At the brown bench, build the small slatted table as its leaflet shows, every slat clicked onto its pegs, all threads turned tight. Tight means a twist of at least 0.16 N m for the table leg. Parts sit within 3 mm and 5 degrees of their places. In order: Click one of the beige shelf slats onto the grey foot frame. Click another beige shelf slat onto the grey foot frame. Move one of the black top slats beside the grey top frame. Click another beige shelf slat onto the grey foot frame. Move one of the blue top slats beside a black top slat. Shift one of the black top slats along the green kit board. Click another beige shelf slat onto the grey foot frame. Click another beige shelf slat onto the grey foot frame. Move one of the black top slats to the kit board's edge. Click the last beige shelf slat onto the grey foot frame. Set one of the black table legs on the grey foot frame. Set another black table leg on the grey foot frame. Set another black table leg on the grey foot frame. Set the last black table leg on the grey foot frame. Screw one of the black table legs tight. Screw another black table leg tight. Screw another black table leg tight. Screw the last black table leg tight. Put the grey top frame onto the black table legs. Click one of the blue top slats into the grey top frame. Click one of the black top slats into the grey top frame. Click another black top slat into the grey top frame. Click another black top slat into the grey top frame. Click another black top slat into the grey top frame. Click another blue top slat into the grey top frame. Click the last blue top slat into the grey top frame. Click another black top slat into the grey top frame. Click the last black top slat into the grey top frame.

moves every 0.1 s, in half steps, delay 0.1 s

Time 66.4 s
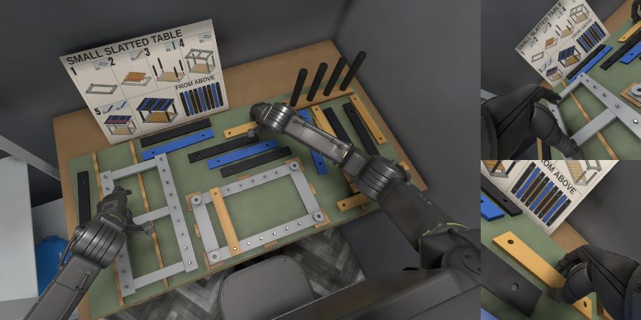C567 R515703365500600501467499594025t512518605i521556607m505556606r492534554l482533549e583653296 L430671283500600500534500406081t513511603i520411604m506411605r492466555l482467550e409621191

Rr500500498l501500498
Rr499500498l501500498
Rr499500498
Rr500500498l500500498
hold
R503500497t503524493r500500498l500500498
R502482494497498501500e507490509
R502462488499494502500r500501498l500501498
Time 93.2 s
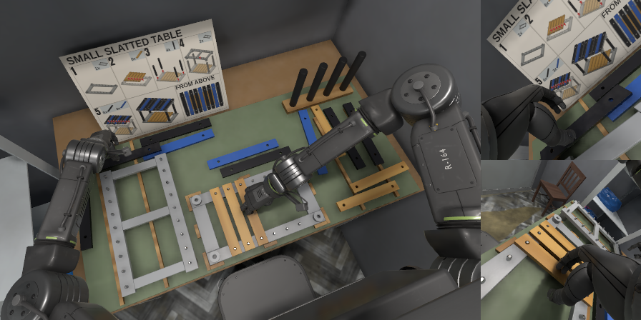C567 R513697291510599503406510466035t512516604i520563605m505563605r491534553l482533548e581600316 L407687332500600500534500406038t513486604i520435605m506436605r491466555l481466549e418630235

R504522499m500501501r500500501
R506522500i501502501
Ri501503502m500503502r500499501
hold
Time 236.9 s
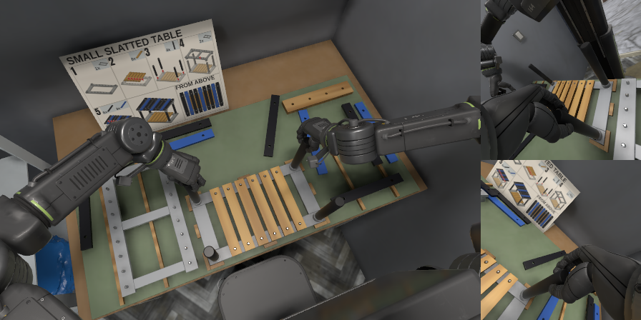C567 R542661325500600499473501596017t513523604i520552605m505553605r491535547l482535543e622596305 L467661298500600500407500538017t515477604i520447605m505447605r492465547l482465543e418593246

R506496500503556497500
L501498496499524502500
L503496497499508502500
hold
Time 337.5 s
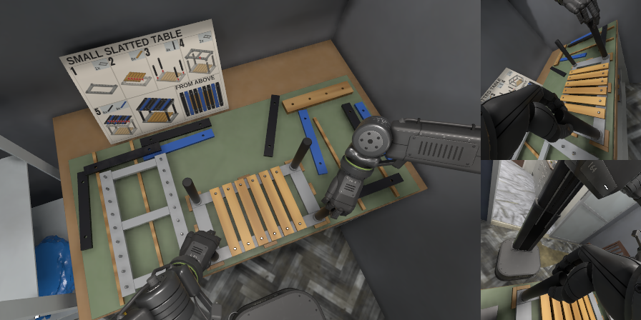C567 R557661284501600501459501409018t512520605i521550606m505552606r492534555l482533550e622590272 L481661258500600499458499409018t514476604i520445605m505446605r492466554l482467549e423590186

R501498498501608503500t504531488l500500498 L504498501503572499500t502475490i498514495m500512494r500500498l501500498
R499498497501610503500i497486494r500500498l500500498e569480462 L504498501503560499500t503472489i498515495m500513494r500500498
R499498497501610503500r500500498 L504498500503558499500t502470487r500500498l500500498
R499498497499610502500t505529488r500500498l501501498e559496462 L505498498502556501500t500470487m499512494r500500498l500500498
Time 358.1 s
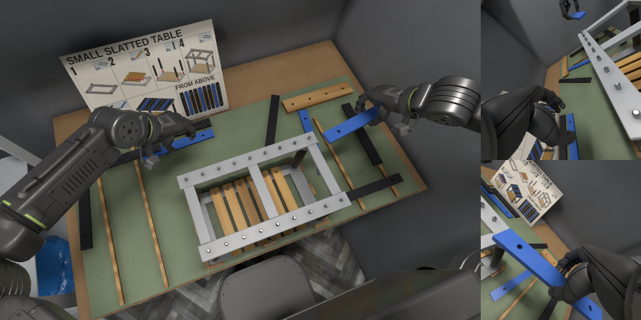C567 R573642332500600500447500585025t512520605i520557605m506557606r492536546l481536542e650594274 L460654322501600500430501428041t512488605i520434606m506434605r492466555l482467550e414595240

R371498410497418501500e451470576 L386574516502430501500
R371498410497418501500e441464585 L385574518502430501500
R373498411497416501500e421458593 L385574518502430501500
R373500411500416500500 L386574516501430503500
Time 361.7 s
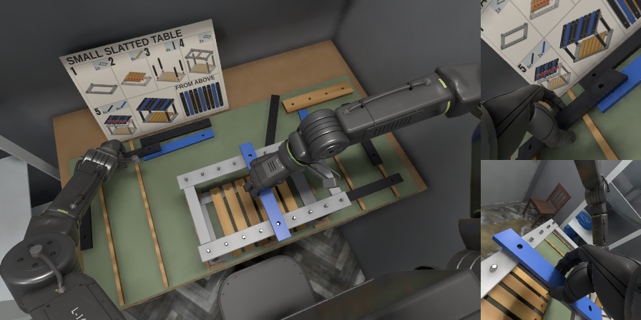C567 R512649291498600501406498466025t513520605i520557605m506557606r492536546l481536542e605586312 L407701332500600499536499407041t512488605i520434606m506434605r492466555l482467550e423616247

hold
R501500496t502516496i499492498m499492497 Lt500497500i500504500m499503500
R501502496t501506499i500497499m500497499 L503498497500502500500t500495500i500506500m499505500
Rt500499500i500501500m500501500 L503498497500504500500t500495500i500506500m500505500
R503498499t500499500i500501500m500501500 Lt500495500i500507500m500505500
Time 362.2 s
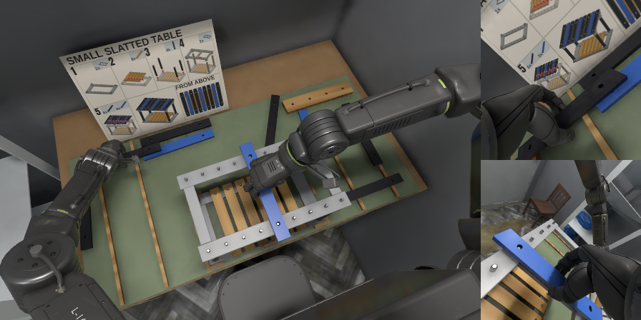C567 R512650291498600501406498466026t513519605i520558605m506558606r492536546l481536542e605587312 L407701332500600499535499406034t513484605i520438606m505438605r492466555l482467550e423616247

R503490499501500498500t500499500i500502500m500502500 L501498496502504501500t500495500i500507500m500505500
R503484499501500496500t500498500i500502500m500502500 Lt500495500i500503500m500505500
R503480497503500492500t500495500i500505500m500505500r500499501l500499501 L501498496500504500500t500500499i500501499m500505500
R504482499502500490500t500497500i500503500r500497503l500499502 L503498497500504500500t500493498i500506498m500502499
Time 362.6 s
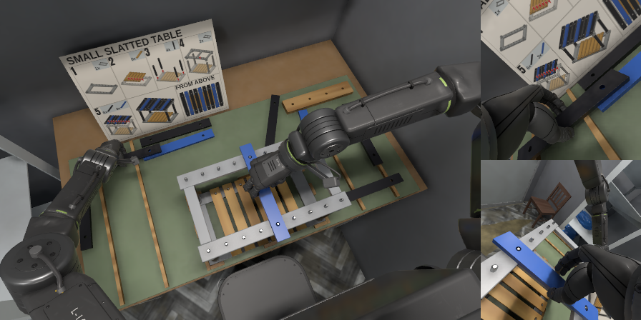C567 R512648291499600501406500466031t512517605i520561605m506561606r492536547l481536542e604586312 L407701332500600500533500406027t513482605i520442606m505442606r492466555l482467550e422616247

R512486502502500488500r500499504l500499503 L503498499500504500500t501485496i499510497m500505497r500500498l500500498
R521492506502500488500r500499503l501498505 L503498499500504500500t502477494i499512497m500508496
R527500508502500488500r500500505l501499503 L503496497500504500500t502477494i498512497m499509497r500500497
R529506508504500489500 Lm499509497l501500498
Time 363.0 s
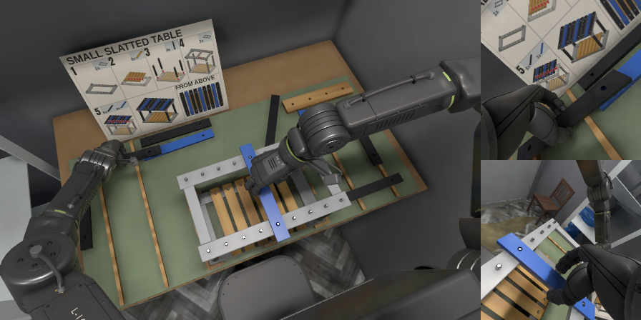C567 R514646292506600502406506466037t512514605i520563605m506564606r492534551l482533547e604583312 L407701332500600500531500405025t512481604i520444605m506443605r492466554l482467549e423616247

R521510506t500501500r500500504l500500501 Lr500500498
R512512502l500500501e500498500 Li499513496r500500498l500500498
R507516498l500500501e497502501 Lr500500498l500500498
R503520499l500500501e495504502
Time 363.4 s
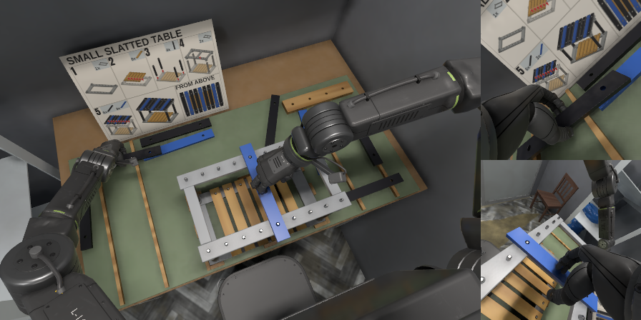C567 R517648293510599504407510466036t512515605i520563605m506564606r492534555l482533548e605583312 L407701331500600500530500405025t512481604i520444606m505443605r492466551l482467546e422616247

R503522497i499501500m500499500l500500501 Lt503478493r499500498l500500498
R504524499
R506524500m500502501l500499501
Ri500505502 Lr500499498l500499499
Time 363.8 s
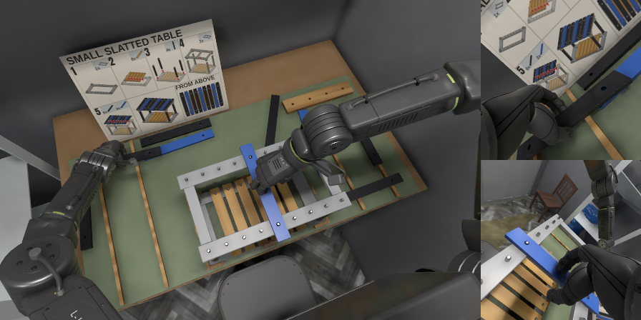C567 R517649293508600504406509466033t512515605i520560604m505561604r492534556l482533549e605583312 L407701331500600500530500405025t512481604i521444606m505443605r491466549l482467544e423616247

R506520502499500496500m500503502
Ri500506502m500504502
Ri500507502
Rm501505502
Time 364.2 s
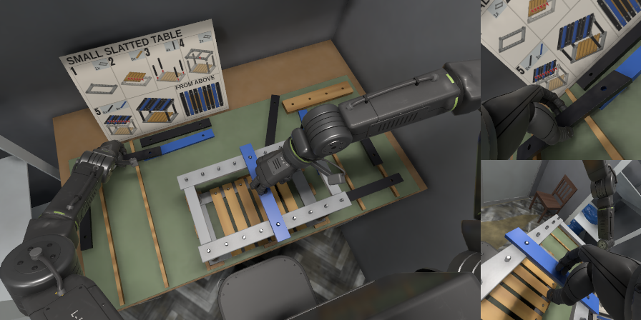C567 R517649293508600503406509466033t512515605i520560604m505561604r492534556l482532550e605583312 L407701331500600500530500405025t512481604i521444606m505443605r492465547l482466543e423616247

Ri500508502
Ri500509502m501506502
L501500503
R506522500i500510502m501506502
Rm501506503 Lt504478493r500499499l500499499
Ri500510503m501507503 L499498502
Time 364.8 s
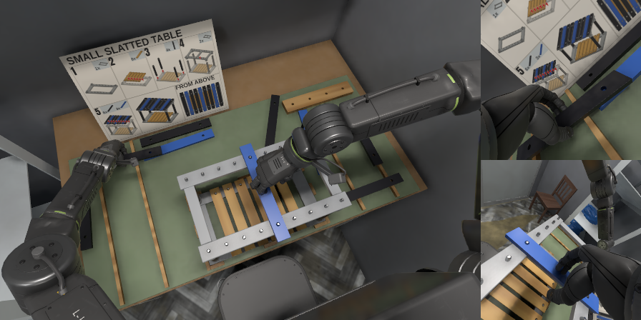C567 R517649293508600503406508466034t512515605i520561605m505562605r492534556l482532550e605583312 L408701331500600500530500405025t512481604i521444606m505443605r492465547l482466543e423617247

Ri500511502
hold
hold
R504510501t500498499i500514500m501509501 L502480501500502500500e494480500
R503496503t500498500 L504458499
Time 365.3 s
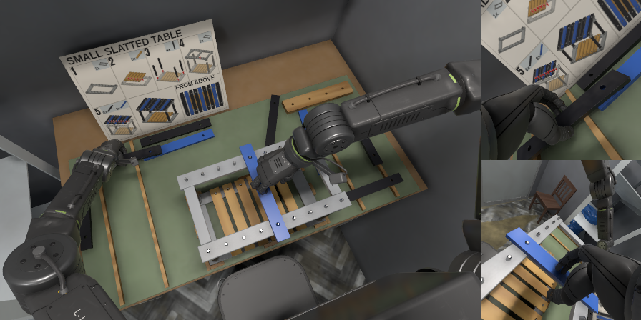C567 R517648293507600503406508466035t512515605i520562606m505563606r492534556l482532550e606583312 L408701332500600500530500405025t513481604i521444606m505443605r492464547l481465543e423617247

R500482517t500498500i500514500m501509501 L515434495500510500500
R497472533i500512500 L531420490500516500500
R495474560i500499500m500501500 L553402483500530500500
R498484582i500492500m499495499 L575386481500540500500
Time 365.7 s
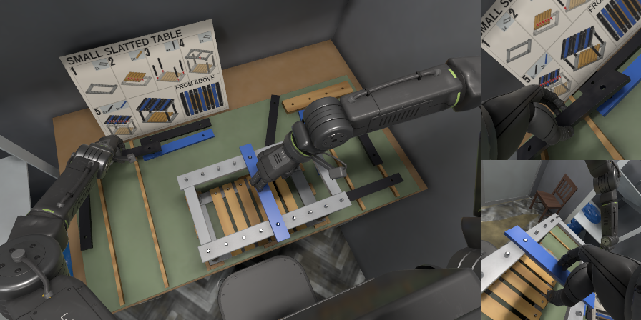C567 R517647296510599503407510466048t512513605i520576606m506572606r492534556l482532550e606582311 L409693332500600500526500404025t513481604i521444606m505443605r492464547l481465543e419610244

R499496602i500491500m499494499 L591374478500546500500
R500504611500502500500i500494499e489518507 L597372478500550500500e476434468
R502516611501506503500e489520507 L597372480499550497500e480438473
R505530608501510503500m500499500 L597372480499552497500e489442477
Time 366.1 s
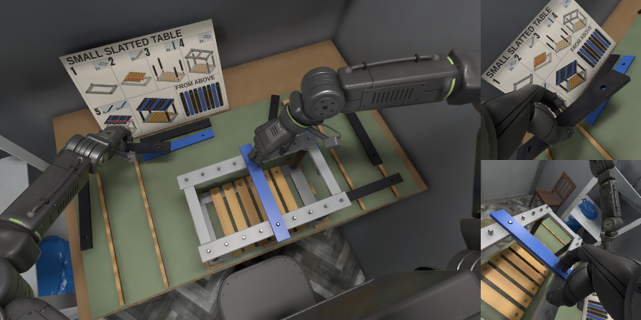C567 R517645311510599503407511466041t512513605i520567606m505567606r492534556l482532550e605585312 L422673329499600500503500400025t513481604i521444606m505443605r492464547l481465543e413599237

R509544603501514503500 L596372476498552499500e494450487
R514556597501518503500 L601376473498554499500
R518566590501522504500 L609386465498554499500
R520576584501524504500 L618400458499556497500
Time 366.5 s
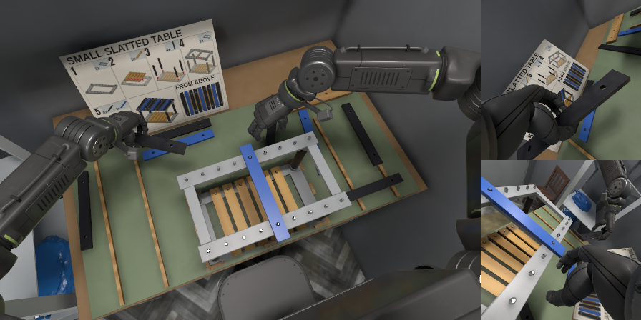C567 R517651329509600502404509472040t512513605i520566605m505566606r492534556l482532550e604589313 L437653326499600500475500403025t513481604i521444606m505443605r492464547l481465543e411590233

R522582578502528507500 L627424444500558500500
R524586575502528505500 L632448431500558500500e503484503
R524588573502530505500 L633474421498558499500e505486508
R523588570502528505500 L635492415499556497500
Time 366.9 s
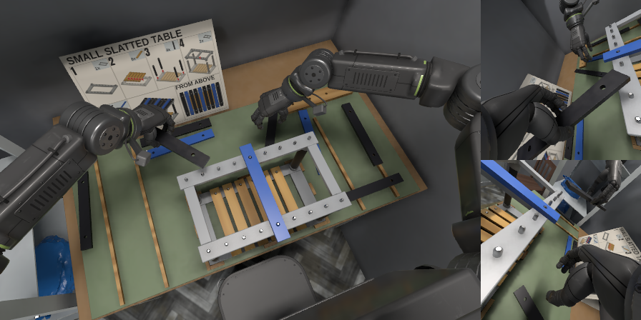C567 R521664343506600500401506486040t512513605i520566605m505566606r492534556l482532550e603598313 L457639318499600500446500416025t513481604i521444606m505443605r492464547l481465543e411586232

R523588570502528507500e474554501 L635508411499554497500
R524588568502528507500 L633514410499552497500
R523584566502528505500 L631518409498550499500
R521578559502526505500 L628520411498550499500
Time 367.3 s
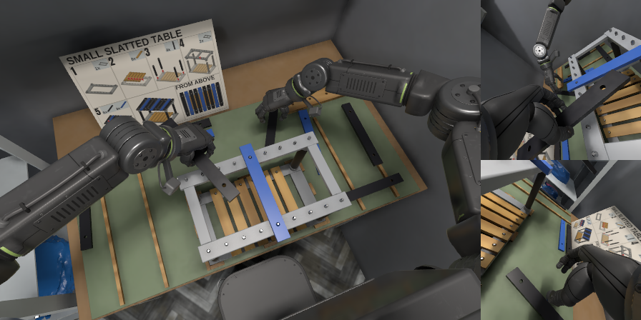C567 R524678355503600499400503502040t512513605i520566605m505566606r492534556l482532550e600606313 L479639304499600501423500436025t513481604i521444606m505443605r492464547l481465543e412585234

R515566546503520503500 L617520419498544499500
R512554532503516503500 L598520431499538497500e527502548
R506544517 L568524453499526497500e520504537
R504534508 L541530470499516497500t502478494i497514496r500499500e516512527
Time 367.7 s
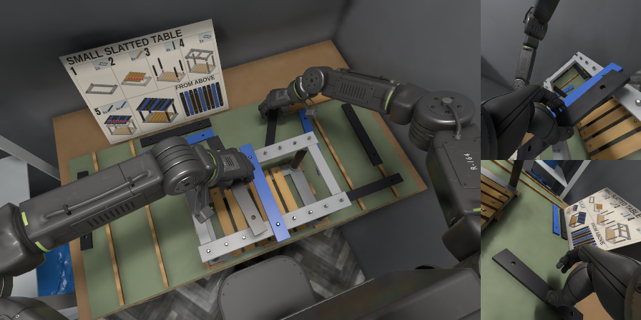C567 R527690363501600499401501514040t512513605i520566605m505566606r492534556l482532550e595615312 L498642291499600500409499458025t513481604i521444606m505443605r492464547l481465543e416585242

L518524485
R500510500
hold
hold
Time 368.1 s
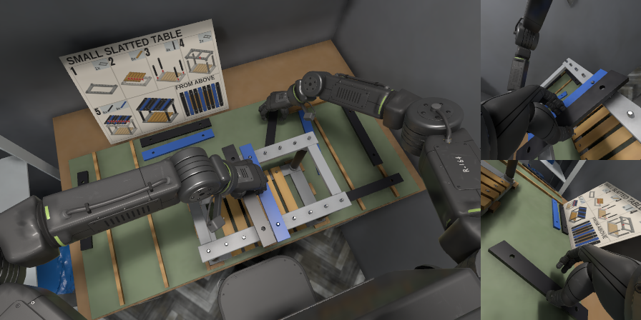C567 R527695365500600500401500516040t512513605i520566605m505566606r492534556l482532550e593618312 L503646288500600500407500464025t513481605i519444606m505444605r492464547l481465543e418587245

hold
hold
hold
L499500496
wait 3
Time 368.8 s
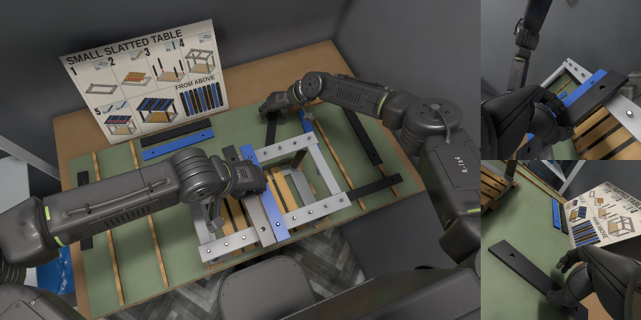C567 R527695365500600500401500516040t512513605i520566605m505566606r492534556l482532550e593619312 L503646288500600500407500464025t513481605i519444606m505444605r492464547l481465543e418587245

R502516494 L501504496498504499500
R503534492 L501506498495508496500
R501548492 L501510498
R499546496 L501508498
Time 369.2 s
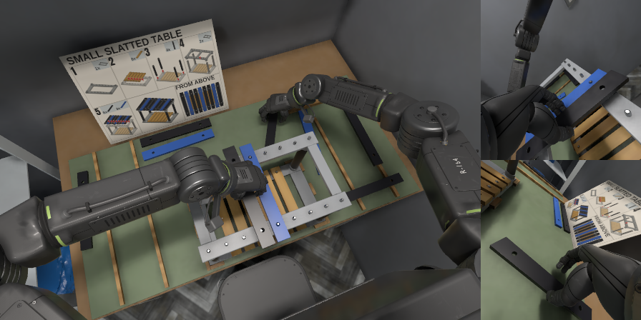C567 R528698365500600500401500516040t512513605i520566605m505566606r492534556l482532550e592620311 L503647288501600498406500467025t513481605i519444606m505444605r492464547l481465543e418588245

R501532496 L499510497501502496500
L497508497503500491500
R501504496500500500500 L498508495505500485500t501478493i499513496m500508497
L498508495507500481500
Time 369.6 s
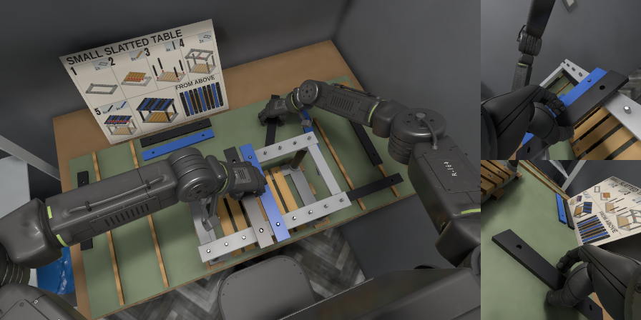C567 R528703364500600500401500516040t512513605i520566605m505566605r492534556l482532550e589625310 L503649288504600498405504468025t513481605i519444606m505444605r492464547l481465543e417590244

hold
hold
L499502497
hold
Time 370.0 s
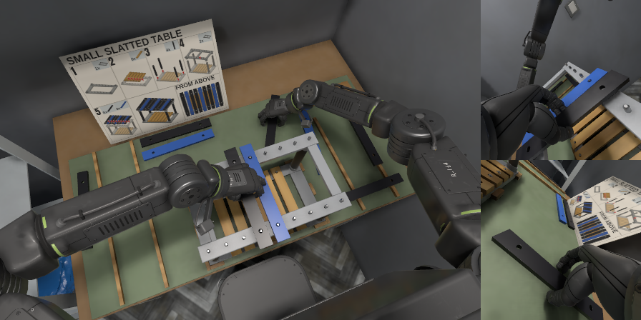C567 R528704364500600500401500516040t512513605i520566605m505566605r492534556l482532550e589625310 L503650288512599501406511468025t512481604i520444606m505444605r492464547l481465543e415593241

hold
hold
Rt500505500i500495500m500495500 Lt501489497i499507498m500504498
R501498496500498500500 L501500498t499500500i500501500m500501500
R501498496500496500500t500505500m500495500 Lt500501500i500499500m500499500
